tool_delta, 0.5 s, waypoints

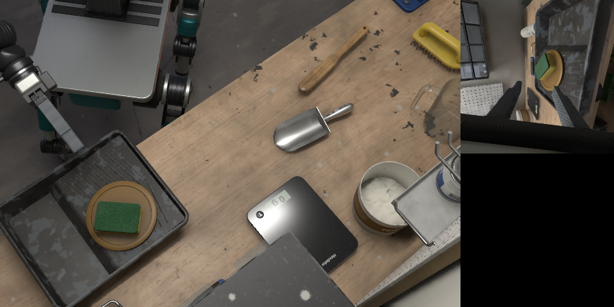R -244 1203 534, 61 41 -68, -16 90 40, 67. Camera 1367, 6 92 40, 100 -7 0

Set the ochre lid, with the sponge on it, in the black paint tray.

R499492494500499500503
